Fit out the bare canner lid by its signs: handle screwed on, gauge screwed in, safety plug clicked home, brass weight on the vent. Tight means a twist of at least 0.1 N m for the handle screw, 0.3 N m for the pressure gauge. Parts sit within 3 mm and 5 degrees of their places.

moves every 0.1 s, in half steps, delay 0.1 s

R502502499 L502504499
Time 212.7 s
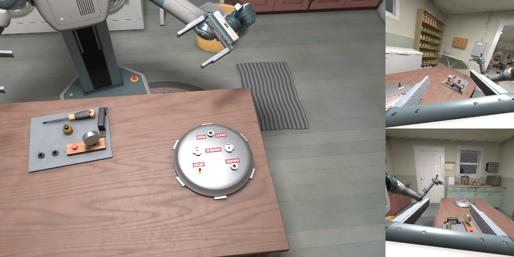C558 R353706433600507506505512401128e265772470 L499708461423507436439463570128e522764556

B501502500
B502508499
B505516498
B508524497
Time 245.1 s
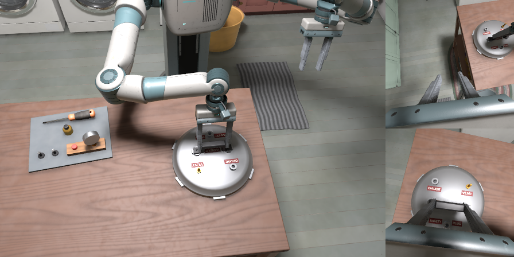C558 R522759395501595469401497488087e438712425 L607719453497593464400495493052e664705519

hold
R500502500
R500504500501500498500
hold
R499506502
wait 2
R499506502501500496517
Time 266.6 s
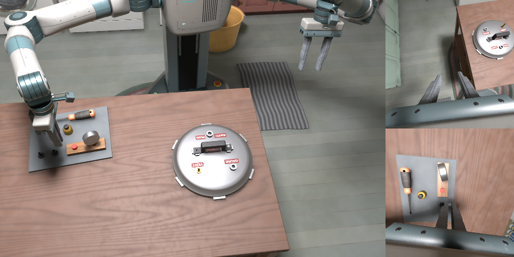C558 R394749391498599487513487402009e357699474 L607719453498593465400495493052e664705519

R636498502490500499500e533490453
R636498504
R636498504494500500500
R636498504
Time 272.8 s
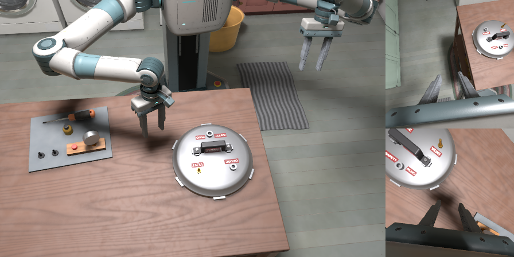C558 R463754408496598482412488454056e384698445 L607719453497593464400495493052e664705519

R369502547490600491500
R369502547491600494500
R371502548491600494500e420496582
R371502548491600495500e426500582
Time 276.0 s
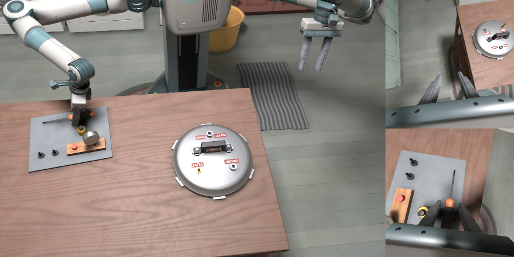C558 R386774433467594492478500597054e347704496 L607719453498593464400495493052e664705519

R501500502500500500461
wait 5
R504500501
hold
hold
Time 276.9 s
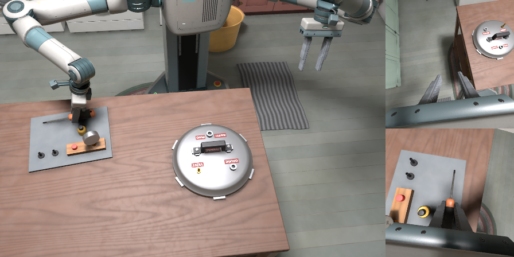C558 R387774433467594492478500597028e347704496 L607719453498593464400495493052e664705519

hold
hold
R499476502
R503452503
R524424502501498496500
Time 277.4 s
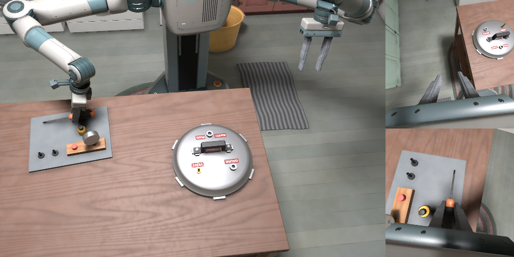C558 R387771433467594492478500597028e347704496 L607719453498593464400495493052e664705519

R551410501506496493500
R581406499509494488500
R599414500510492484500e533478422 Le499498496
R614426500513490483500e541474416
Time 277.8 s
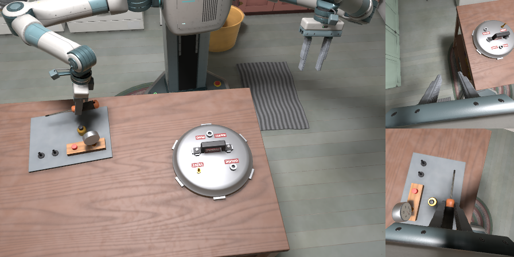C558 R396758433472596495475498597028e348702491 L607719453498593464400495493052e664705519

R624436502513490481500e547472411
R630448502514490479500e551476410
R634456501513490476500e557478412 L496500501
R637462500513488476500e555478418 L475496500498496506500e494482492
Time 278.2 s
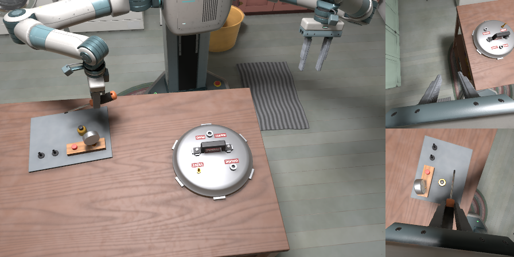C558 R419746433484599501468494595028e358698473 L607719453498593464400495493052e664706519

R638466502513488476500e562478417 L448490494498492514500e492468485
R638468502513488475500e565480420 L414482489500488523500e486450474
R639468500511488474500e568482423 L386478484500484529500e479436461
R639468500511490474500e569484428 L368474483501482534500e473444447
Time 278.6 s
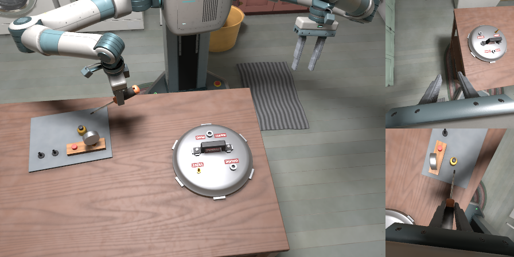C558 R442740432498600508461492592028e368694460 L595717451490593464402485487052e662699515

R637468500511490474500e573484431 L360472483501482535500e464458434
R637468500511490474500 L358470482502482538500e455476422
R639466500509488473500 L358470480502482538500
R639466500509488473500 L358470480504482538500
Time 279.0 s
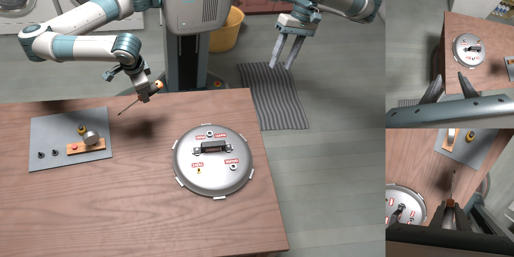C558 R463736432510599514455492589028e377692451 L574712448478590463408468477052e658693506

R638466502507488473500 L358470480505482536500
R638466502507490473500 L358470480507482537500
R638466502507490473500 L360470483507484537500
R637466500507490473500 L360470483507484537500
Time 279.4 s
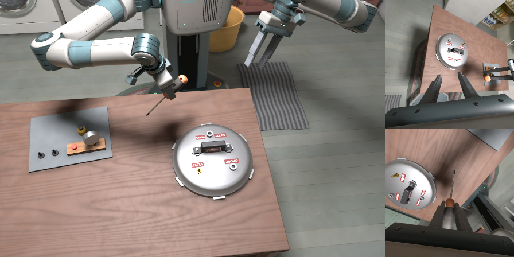C558 R489729432524595520447495585028e394691439 L548707444462585463421449465052e645691489

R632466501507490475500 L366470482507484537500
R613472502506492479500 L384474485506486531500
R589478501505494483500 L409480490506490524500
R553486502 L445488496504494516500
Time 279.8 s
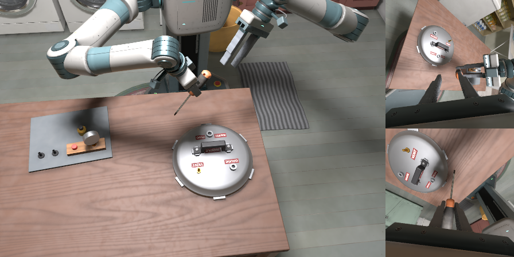C558 R508724431535590526443499582028e407692433 L528702441450578463435438457052e634691478

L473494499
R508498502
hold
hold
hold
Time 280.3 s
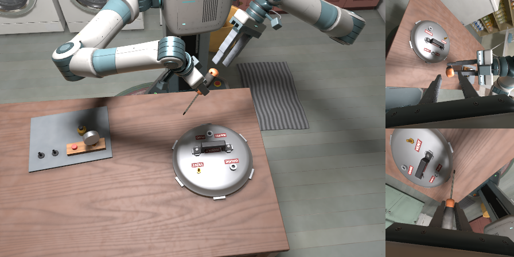C558 R512723431537589526442500582028e409692432 L524701440448577463438436455052e633691477

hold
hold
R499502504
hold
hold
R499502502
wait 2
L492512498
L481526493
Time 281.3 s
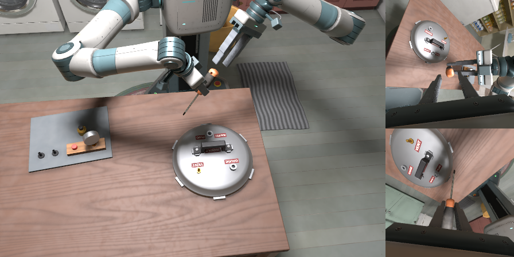C558 R511723431537589526442500582028e409692432 L525701440448577463438436455052e633691477

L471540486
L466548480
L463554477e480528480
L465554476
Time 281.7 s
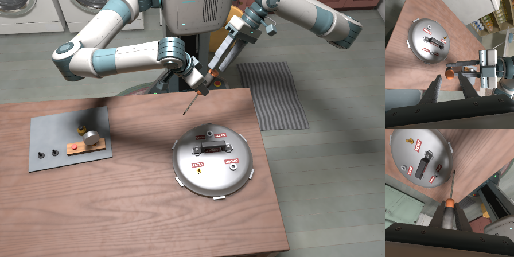C558 R511723431537589526442500582028e409692432 L520708438448577463438436455052e629695473

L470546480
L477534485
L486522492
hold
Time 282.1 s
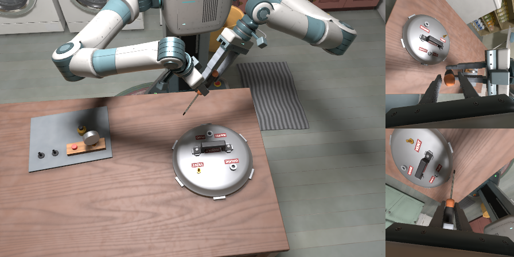C558 R511723431537589526442500582028e409692432 L515715434448577463438436455052e626699471

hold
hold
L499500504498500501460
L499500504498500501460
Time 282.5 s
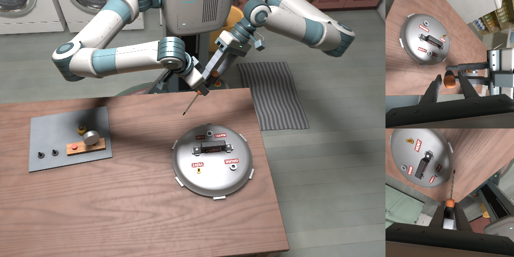C558 R511723431537589526442500582028e409692432 L514716434448577463438436455052e626699471

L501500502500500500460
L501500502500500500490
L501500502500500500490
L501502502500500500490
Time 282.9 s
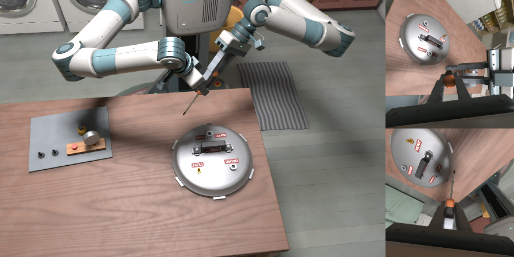C558 R511723431537589526442500582028e409692432 L514716434447576463438435456029e626699471

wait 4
R499500502500498500528
hold
L499500502
hold
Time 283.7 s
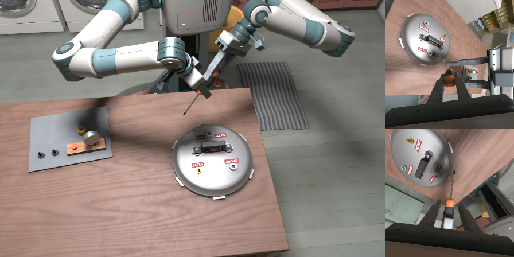C558 R511723431537589527442500581056e409692432 L515716434448577463438436456029e626699471

R496490499
R488468492
R475446485496498499500
R463428477492496498500
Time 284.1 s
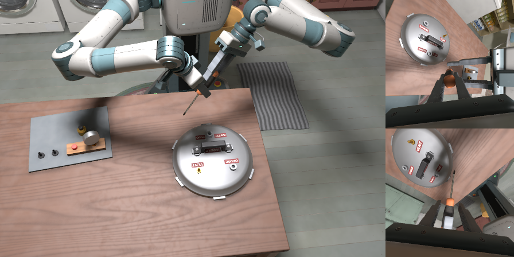C558 R510719430537589526441500581056e408690433 L514716434448577463438436456029e626699471

R459442476483488495500 L502498501502498501500
R462478479473478493500 L506496491508492500500
R467516485465468493500 L513492481517484498500
R471540486458462493500 L519488470524476496500
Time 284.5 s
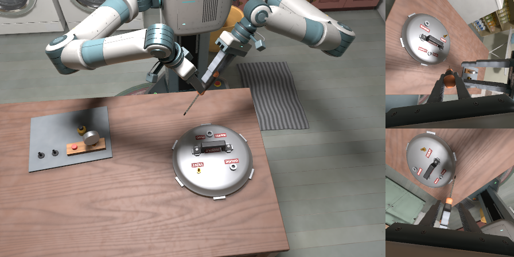C558 R503713426538591518433513574056e404688435 L515715432449578464439438451029e625698471

R473548486456460494500 L523484463530470496500
R472550488456460494500 L526482459531466494500
R472550488455460496500 L527484460531464494500
R472548488455460498500 L527484460529462491500
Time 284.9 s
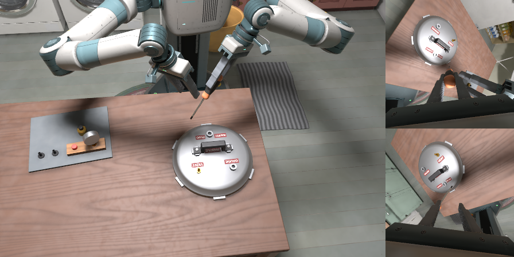C558 R498721423538592504420531551056e397693438 L519712425458586470448450430029e621691468

R474548489454458502462 L527486460529462491500
R472548488453458504500e459522522 L526488459527462491500
R474550489455460504500 L527492460525462490500
R478550488455460506500 L527494460525462490500
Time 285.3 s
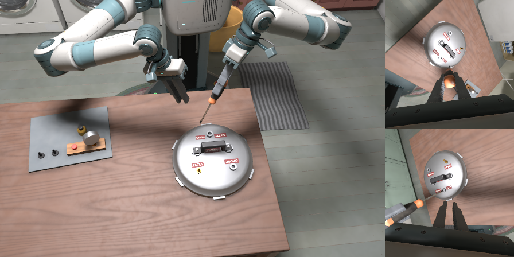C558 R494729421538592488410539520018e390697441 L523710418468592478464466413029e615685466

R485550488457460507500 L527496460523460490500
R493552486456460511500 L527496460524460488500
R502556484456462511500 L527498460522460487500
R512558485455462513500 L527500460520460487500e451454491
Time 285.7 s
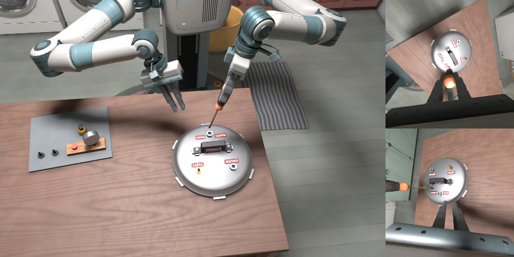C558 R492738418537589473407536489018e386702444 L528710411479597486483482403029e607679463

R527562484455462515500 L527504460518458486500e452448495
R542564482454462517500 L529506460519458484500e447438498
R557568480454462519500 L529508460517458484500e443444497
R568572479455464519500 L530510458515458483500e434456491
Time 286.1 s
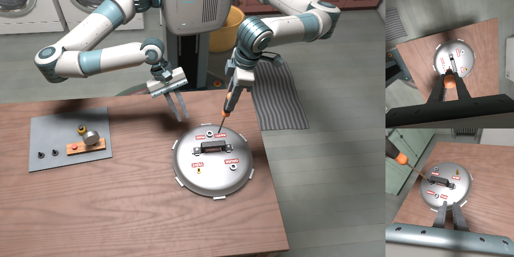C558 R497749415537583459410521461018e390709442 L532711404490599494506494400029e599670463

R567568481460468518500 L524510463512462485500e434466491
R558556485467474516500 L520510470510468486500e440472492
R540538490476482512500 L515508481507478489500e454482494
R524520496 Le472488497
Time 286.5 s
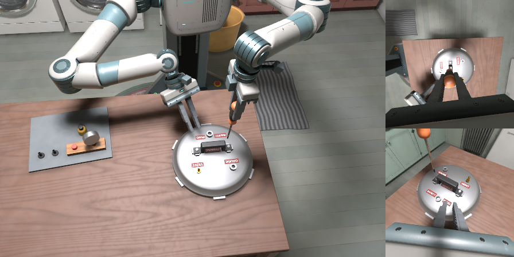C558 R507759411537578449417503445018e399715437 L536712398499600500525500403029e590665462

R510508501493496502500
L504500501
R501502502
hold
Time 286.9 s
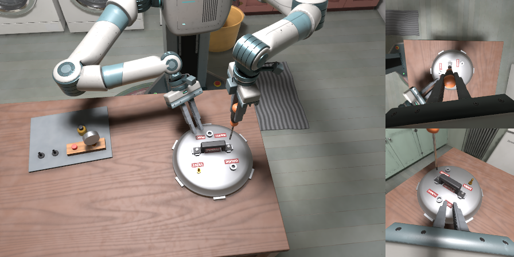C558 R508760411537577447418500443018e400716436 L536712397500600500527500404029e589664462

R501502502 L501502502
R501514502 L501514502
R501524502 L501528502
R501532502 L501540502
R502530501 L501546502
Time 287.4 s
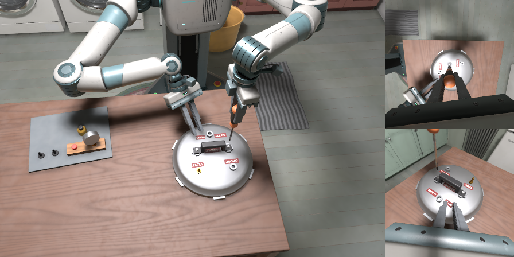C558 R508763411537577447418500443018e400718437 L536716397500600500527500404029e590666461

R501526502e499510502 L501546502
R501520502e502504501 L501540502
R499514502 L501530504
L501524504
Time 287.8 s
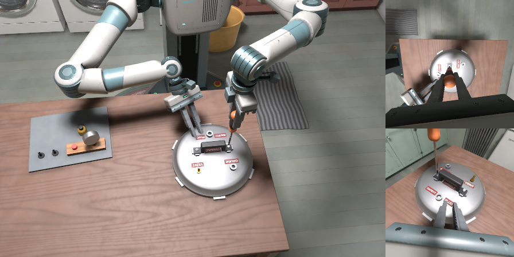C558 R508765411537576447418500443018e400720437 L536723397500600500526500404029e592670460

hold
hold
hold
L501506502502544501500
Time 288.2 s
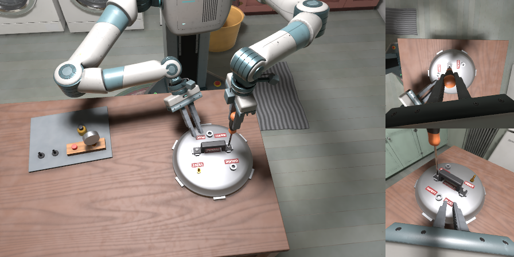C558 R508765411537576446418500443018e400720437 L536724397500600499527499404029e592670460

L499506502502590501500
L499504502502624501500
L499504504500634500500
L501504504500638500500
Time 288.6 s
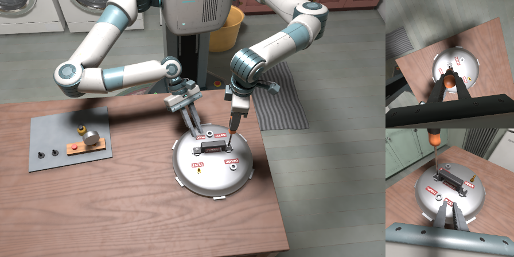C558 R508765411537576447418500443018e400720437 L536724397500600500469500405029e592672460

L501504504500640500500
L501504502500640500500
L501504502500640500500
L501504502500640500500
